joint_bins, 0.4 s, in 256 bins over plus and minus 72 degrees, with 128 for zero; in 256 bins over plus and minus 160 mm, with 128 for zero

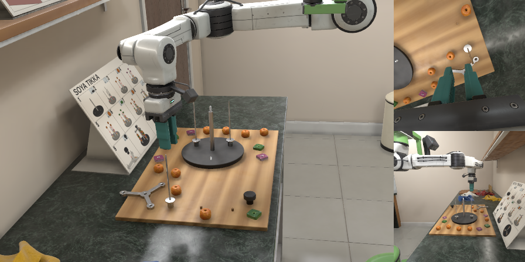R joints 2 88 -92 72 -90 88 -95, 780 342 1005, -4 1 -100, 26 97 0, 22. Torso joints 457. Base. Camera 475 1347 1494, 20 -89 -41, -98 -20 -6

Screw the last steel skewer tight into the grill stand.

122 129 127 123 127 128 122 59 128 128 128 128
